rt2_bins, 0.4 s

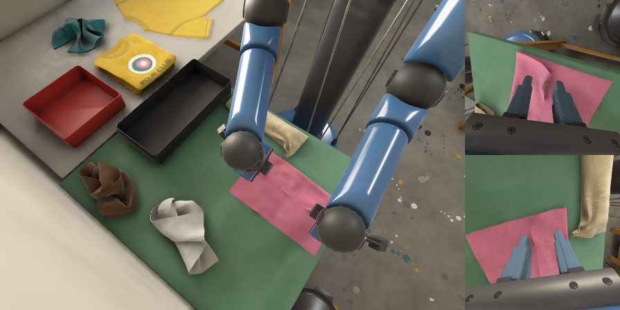R 464 30 860, -41 0 -91, -91 0 41, 36. L 481 246 851, -41 0 -91, 91 0 -41, 33. Base. Camera 763 158 1503, -38 -28 -88, -60 80 1

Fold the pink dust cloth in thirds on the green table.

0 135 128 136 129 120 128 156 133 128 135 127 120 128 158 128 128 128
